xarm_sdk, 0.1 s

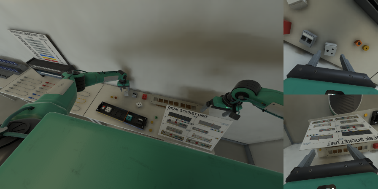R 450 -333 343, -1 0 -100, 0 100 0, 110. L 665 330 74, -1 -1 -100, -31 95 -1, 66. Base. Head 14 55. Camera 127 16 857, 55 14 -82, 24 -97 0
right.set_servo_cartesian([449.7, -333.0, 342.5, 180.0, -0.4, -179.9])
right.set_gripper_position(850)
left.set_servo_cartesian([665.3, 330.3, 74.0, -179.6, -0.7, -162.1])
left.set_gripper_position(509)
base.move(0.0, 0.0, 0.0)
head.move(14.1, 55.1)

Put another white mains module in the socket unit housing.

right.set_servo_cartesian([449.5, -332.7, 342.8, 180.0, -0.3, -179.9])
left.set_servo_cartesian([667.3, 330.0, 62.9, -179.6, 0.1, -161.4])
base.move(0.0, 0.1, 0.0)
